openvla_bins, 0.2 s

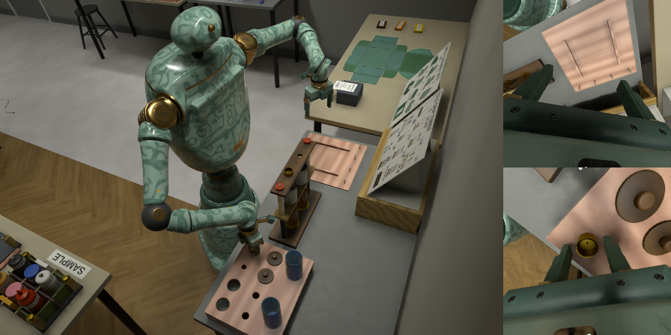R 4 300 1323, 11 69 72, 53 57 -63, 49. L 287 -252 1509, 11 69 72, 89 -40 24, 100. Base. Camera 1234, -11 -69 -72

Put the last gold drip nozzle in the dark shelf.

129 131 131 128 128 128 115 128 128 128 128 128 128 233 128 128 128
